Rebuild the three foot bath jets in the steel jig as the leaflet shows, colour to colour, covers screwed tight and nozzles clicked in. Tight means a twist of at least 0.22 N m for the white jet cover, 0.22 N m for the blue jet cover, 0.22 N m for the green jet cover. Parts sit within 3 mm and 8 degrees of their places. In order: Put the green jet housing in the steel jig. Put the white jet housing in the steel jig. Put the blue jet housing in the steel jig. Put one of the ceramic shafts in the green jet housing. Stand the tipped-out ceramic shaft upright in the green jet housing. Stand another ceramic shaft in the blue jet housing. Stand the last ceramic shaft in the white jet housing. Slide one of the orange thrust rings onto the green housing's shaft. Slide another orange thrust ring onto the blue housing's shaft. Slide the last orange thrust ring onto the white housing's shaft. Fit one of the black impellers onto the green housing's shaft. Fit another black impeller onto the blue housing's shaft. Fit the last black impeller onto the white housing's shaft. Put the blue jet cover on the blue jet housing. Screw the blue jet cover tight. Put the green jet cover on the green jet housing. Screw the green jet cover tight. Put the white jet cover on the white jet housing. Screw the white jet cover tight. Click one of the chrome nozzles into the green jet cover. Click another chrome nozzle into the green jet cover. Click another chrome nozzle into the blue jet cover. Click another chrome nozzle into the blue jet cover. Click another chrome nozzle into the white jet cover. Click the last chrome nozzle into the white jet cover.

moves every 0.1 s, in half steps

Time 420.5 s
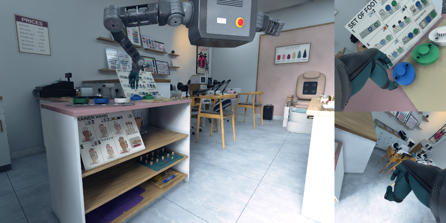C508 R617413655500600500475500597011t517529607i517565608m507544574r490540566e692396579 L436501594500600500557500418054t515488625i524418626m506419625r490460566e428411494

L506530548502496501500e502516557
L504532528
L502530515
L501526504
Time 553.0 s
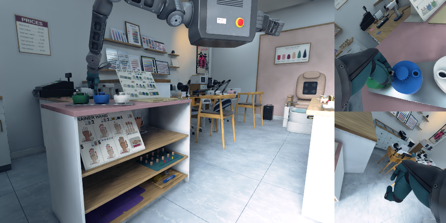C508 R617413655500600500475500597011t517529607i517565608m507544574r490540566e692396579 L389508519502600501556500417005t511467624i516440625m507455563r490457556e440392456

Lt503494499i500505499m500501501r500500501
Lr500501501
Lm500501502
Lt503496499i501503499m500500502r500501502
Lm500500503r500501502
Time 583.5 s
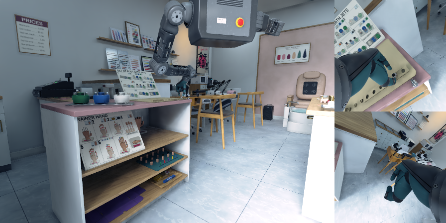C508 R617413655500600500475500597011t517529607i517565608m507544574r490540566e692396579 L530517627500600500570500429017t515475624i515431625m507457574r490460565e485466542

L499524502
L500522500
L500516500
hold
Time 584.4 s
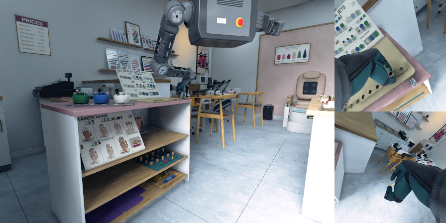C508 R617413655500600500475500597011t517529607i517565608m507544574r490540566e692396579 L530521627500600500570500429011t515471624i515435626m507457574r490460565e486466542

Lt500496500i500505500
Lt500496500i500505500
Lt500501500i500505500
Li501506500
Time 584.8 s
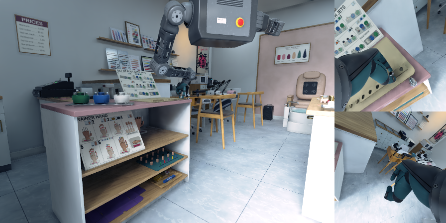C508 R617413655500600500475500597011t517529607i517565608m507544574r490540566e692396579 L530521627500600500570500429008t515470625i515439626m507457574r490460565e486466542

Lt500495499i500504499
Lt501489497i501506497m500500498r500500498
Lt501484496i501509496m500500497r500500497
Lt501487496i502510496
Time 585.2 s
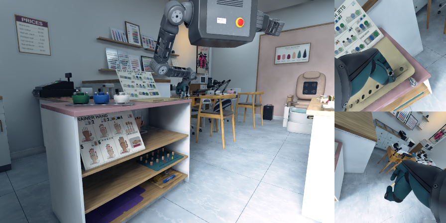C508 R617413655500600500475500597011t517529607i517565608m507544574r490540566e692396579 L530521627500600500570500429005t515468624i516440625m507457572r490460563e486466542

Lm500500497r500500497
Lt501489497i502511497m500500497r500500497
Lm500500497
Lm500500497r500499497
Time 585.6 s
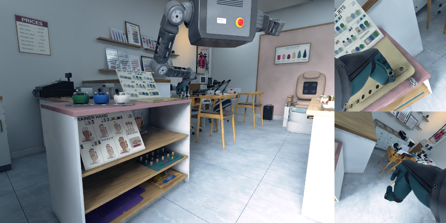C508 R617413655500600500475500597011t517529607i517565608m507544574r490540566e692396579 L530521627500600500570500429005t515468624i516440626m507457569r490460560e486466542

L500492500
L500480500m500500497r500499497
L495468496
L484456491500502500500m500500497r500499498e473490498
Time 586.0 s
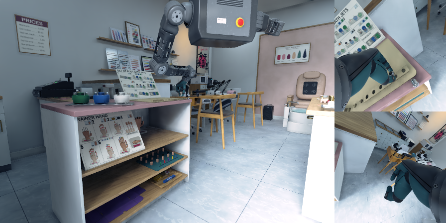C508 R617413655500600500475500597011t517529607i517565608m507544574r490540566e692396579 L529516627500600500570500429005t515468624i516440626m507457566r490458557e484466542

L467454478e456488487
L448462459e440492469
L433472444498502499500m500499498r500499499
L422480439
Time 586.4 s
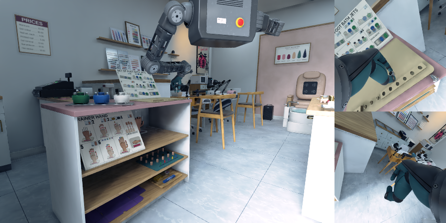C508 R617414655500600500475500597011t517529607i517565608m507544574r490540566e692396579 L517508617500600500569500427005t515468624i516440626m507456563r490457556e472464535

L418484438500502500500
L418488438500504500500e421474430
L417490435e421464428
L417490435499504502500e427456424
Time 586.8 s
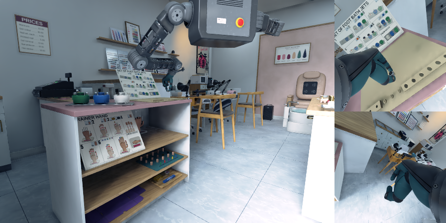C508 R617413655500600500475500597011t517529607i517565608m507544574r490540566e692396579 L499505603500600500567500426005t515468624i516440626m507456563r490457555e454459520

L419488436e431448423
L418490438500504500500
L417490437
L417490435498504499500
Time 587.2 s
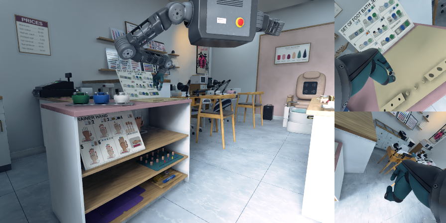C508 R617413655500600500475500597011t517529607i517565608m507544574r490540566e692396579 L481503589500600500565500424005t515468624i516440626m507456563r490457555e440445502

L419490436498504499500
L420488434500504500500
L420488432500504500500
L421488430500504500500
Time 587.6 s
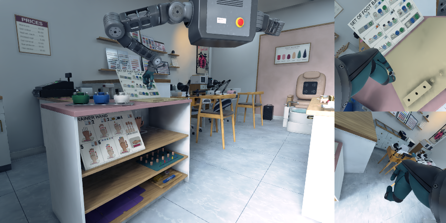C508 R617413655500600500475500597011t517529607i517565608m507544574r490540566e692396579 L463500574500600500562500422005t515468624i516440626m507456563r490457555e431422487

L423488431500504500500
L426488428500504500500
L426488426500504500500e513372471
L429488424500504500500
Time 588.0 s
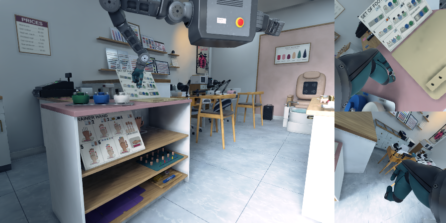C508 R617414655500600500475500597011t517529607i517565608m507544574r490540566e692396579 L447498558500600500560500420005t515468624i516440626m507456563r490457555e430392479

L432488421500504500500
L435488418498504499500
L437488418498504499500
L439490417
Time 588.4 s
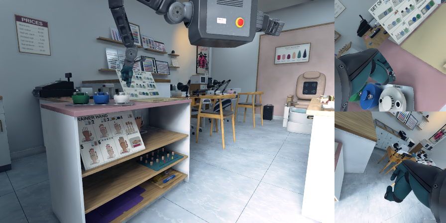C508 R617413655500600500475500597011t517529607i517565608m507544574r490540566e692396579 L433495541500600500558500418005t515468624i516440626m507456563r490457555e437373473

L443494420500502500500
L449498426500502500500
L456506437
L462514447499502502500
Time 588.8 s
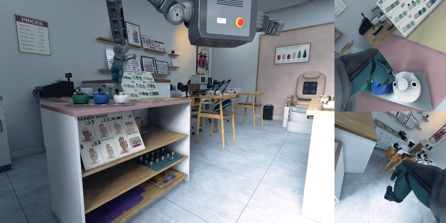C508 R617413655500600500475500597011t517529607i517565608m507544574r490540566e692396579 L422496525500600500557500418005t515468624i516440626m507456563r490457555e443369462

L472522460
L484530476
L494530492
L498522499
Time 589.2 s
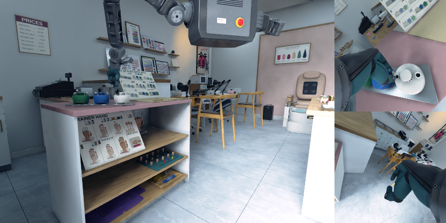C508 R617413655500600500475500597011t517529607i517565608m507544574r490540566e692396579 L419502521500600500556500417005t515468624i516440626m507456563r490457555e443375458

L500514500
hold
hold
hold
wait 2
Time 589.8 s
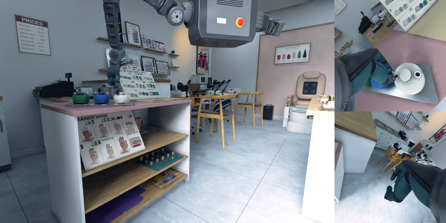C508 R617413655500600500475500597011t517529607i517565608m507544574r490540566e692396579 L419503521500600500556500417005t515468624i516440626m507456563r490457555e442377458

L502508499505500504500
L504516499508500509500
L506516502507500506500
L503512503
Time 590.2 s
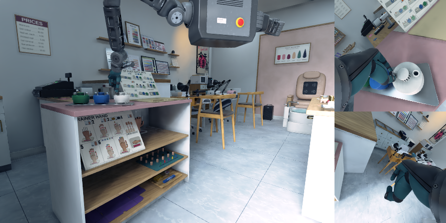C508 R617413655500600500475500597011t517529607i517565608m507544574r490540566e692396579 L420506521496600504556506418005t515468624i516440626m507456563r490457555e443381455

hold
hold
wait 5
L498502499
hold
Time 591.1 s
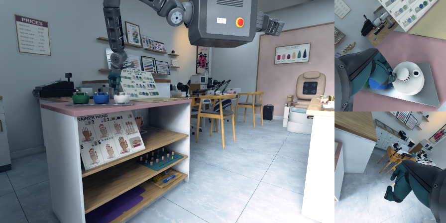C508 R617413655500600500475500597011t517529607i517565608m507544574r490540566e692396579 L420506521496600504556506418005t515468624i516440626m507456563r490457555e442381455

L498504499
hold
L498502499
L498502499
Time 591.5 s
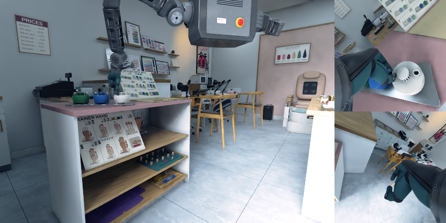C508 R617413655500600500475500597011t517529607i517565608m507544574r490540566e692396579 L419507521496600504556506418005t515468624i516440626m507456563r490457555e442382455

L500504500
L500506500
L500506500
L500506500
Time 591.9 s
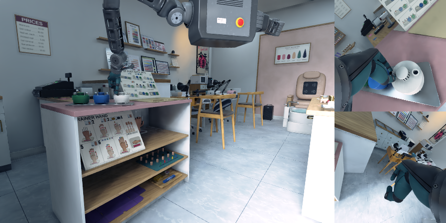C508 R617413655500600500475500597011t517529607i517565608m507544574r490540566e692396579 L419508521496600504556506418005t515468624i516440626m507456563r490457555e442383456

Lt502489497i501511496m500499500
hold
hold
L504506501t502482494i503518493m500500501r500500501
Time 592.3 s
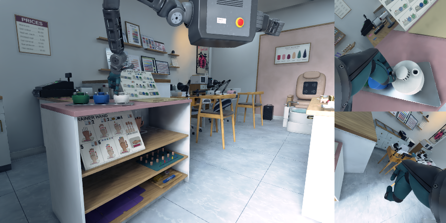C508 R617413655500600500475500597011t517529607i517565608m507544574r490540566e692396579 L419508521496600504556506418006t516468624i516440625m507455563r490457555e442383456

L506508502t504472489i506528487
L506510500t504471488i506529486
L508514500t504471488
L510516501500500500500m499500499
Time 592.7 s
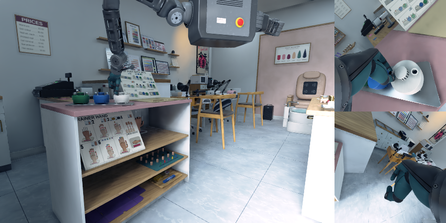C508 R617414655500600500475500597011t517529607i517565608m507544574r490540566e692396579 L419509521495600504556506418004t516467624i516441625m507455563r490457556e441384456

L510518501
L512520502
L513522500t503471488r500500499
hold
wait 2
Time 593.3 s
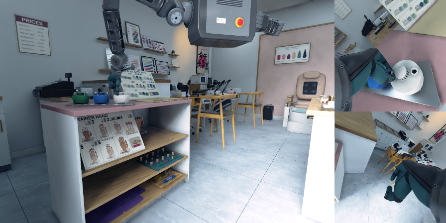C508 R617414655500600500475500597011t517529607i517565608m507544574r490540566e692396579 L419509521495600505557507418004t515466623i516440625m506455562r490457555e441384456

hold
hold
L510518501t503478492i504523490
L508514500t502483494i503519493
L506510502t502486496i502515495
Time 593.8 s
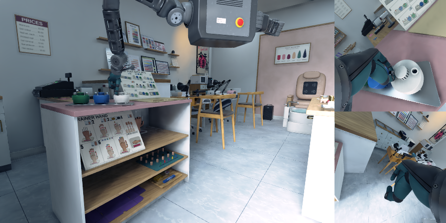C508 R617414655500600500475500597011t517529607i517565608m507544574r490540566e692396579 L420509521495600504557506418004t514466623i517440626m506455562r490457555e441384456

L506506502t501489497i499513495
L502504501t503491498i502511497
L500500500t502492498i501510497
L500496500t502493498i501509497
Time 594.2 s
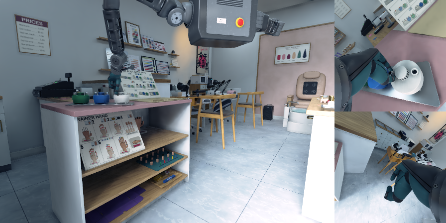C508 R617413655500600500475500597011t517529607i517565608m507544574r490540566e692396579 L420508521496600504556506418005t514468624i516440626m506455562r490457555e441383456

L502492501i500508497r500500501
Lt501494499m500500501
L500496500t500494499i500506499m500500502r500501502
hold
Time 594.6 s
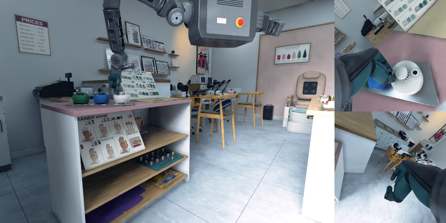C508 R617413655500600500475500597011t517529607i517565608m507544574r490540566e692396579 L420507521496600504556506418006t514469624i515440626m506455563r490457557e442383456

Lm500501502r500501502
Li501506498m500501502
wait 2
L498502501t500497499i501503499
L496504501t500499500i500500501m500500499
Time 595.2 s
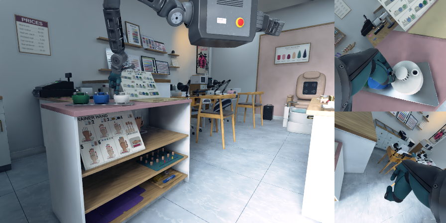C508 R617413655500600500475500597011t517529607i517565608m507544574r490540566e692396579 L420508521496600504556506418006t514469624i516440626m506456566r490458558e442383456

Lt500502500i499498500
L500498500t500505500i499496500
L500488500t500509500i499490499m500500502r500501502
L500474500t501507500m500502504r500501504
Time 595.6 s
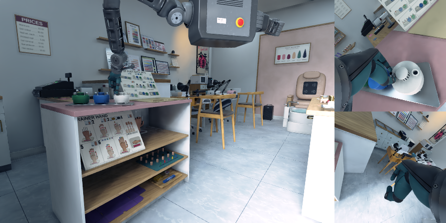C508 R617413655500600500475500597011t517529607i517565608m507544574r490540566e692396579 L420507521495600504556506418013t514474625i515435626m506456565r490458559e442382455

L503458503500502500500t501503500i500495500m500500507r500501505
L511448512499504502500t501499500r500501505e516456501
L529456536500508506500i500501500m500499504e502462520
L549470561502510509500r500500502
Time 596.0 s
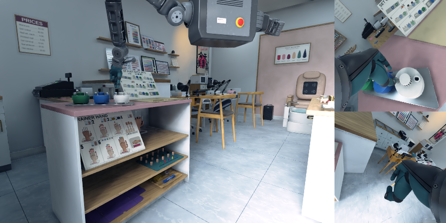C508 R617413655500600500475500597011t517529607i517565608m507544574r490540566e692396579 L422497525493600504554507416018t515476625i515430626m506457572r490460565e444374456

L562484577501514511500m500500502r500500501
L567494583498516512500m500500502
L566502585500518515500
L567506583500520515500
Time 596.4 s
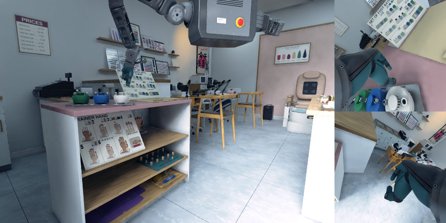C508 R617413655500600500475500597011t517529607i517565608m507544574r490540566e692396579 L436495542484599505542512410017t515476625i515430626m506457574r490460566e438378466

L569508581499522516500
L572508580501522517500
L574508579501522517500
L575508577501524519500
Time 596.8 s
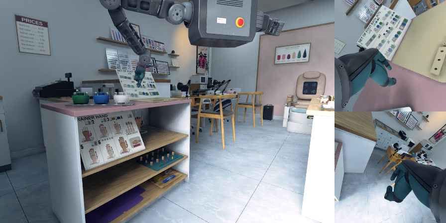C508 R617413655500600500475500597011t517529607i517565608m507544574r490540566e692396579 L451497560473596509525516404017t515476625i515430626m506457574r490460566e431395475

L578508574500526521500
L579508570500526521500
L582510567498526520500
L585510565500526521500
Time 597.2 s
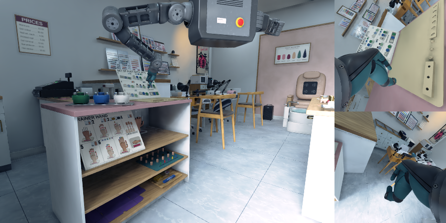C508 R617413655500600500475500597011t517529607i517565608m507544574r490540566e692396579 L468498575461591515503517402017t515476625i515430626m506457574r490460566e430418486

L588512562501526519500
L589512558501526519500
L590512554500526521500
L593512553498526520500e541576571
